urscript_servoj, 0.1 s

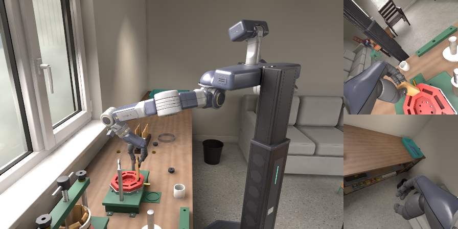R joints 85 82 -49 114 77 -99 30, 397 -376 404, 0 0 -100, 99 -17 0, 16, tips 15 31 124, 23 63 126, 6 62 126, -10 40 66, -22 39 59. L joints 99 94 -111 70 115 -107 -160, 191 550 199, 1 -1 -100, 63 78 -1, 5, tips 16 -35 124, 25 -56 126, 6 -55 126, -10 -43 56, -22 -41 51. Torso joints 615. Base. Camera -668 986 735, 77 -56 -31, -59 -81 1
servoj([1.4836, 1.4302, -0.8627, 1.9939, 1.3497, -1.7329, 0.5195]) # right
rq_move(212) # right
set_thumb([0.015, 0.031, 0.124]) # right
set_index([0.023, 0.063, 0.126]) # right
set_middle([0.006, 0.062, 0.126]) # right
set_ring([-0.010, 0.040, 0.066]) # right
set_little([-0.022, 0.039, 0.059]) # right
servoj([1.7205, 1.6383, -1.9359, 1.2265, 1.9991, -1.8635, -2.7955]) # left
rq_move(241) # left
set_thumb([0.016, -0.035, 0.124]) # left
set_index([0.025, -0.056, 0.126]) # left
set_middle([0.006, -0.055, 0.126]) # left
set_ring([-0.010, -0.043, 0.056]) # left
set_little([-0.022, -0.041, 0.051]) # left
set_torso([0.615])
set_base([0.000, 0.000, 0.0000])

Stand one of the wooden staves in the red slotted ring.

rq_move(213) # right
set_thumb([0.015, 0.032, 0.124]) # right
set_index([0.024, 0.062, 0.125]) # right
set_little([-0.021, 0.039, 0.060]) # right
servoj([1.7215, 1.6392, -1.9350, 1.2286, 1.9997, -1.8631, -2.7940]) # left
rq_move(255) # left
set_thumb([0.017, -0.051, 0.119]) # left
set_index([0.022, -0.049, 0.123]) # left
set_middle([0.005, -0.049, 0.123]) # left
set_ring([-0.010, -0.043, 0.055]) # left
set_little([-0.021, -0.041, 0.051]) # left
set_base([0.000, 0.000, 0.0002])
